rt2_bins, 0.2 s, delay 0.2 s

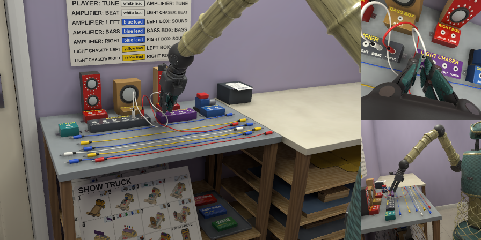R 908 -361 73, 41 -23 -88, -53 -85 -2, 11. Base. Camera 131 739 503, 51 -79 -34, -83 -55 3

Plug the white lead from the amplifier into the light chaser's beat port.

0 128 128 126 128 128 128 255 128 128 128
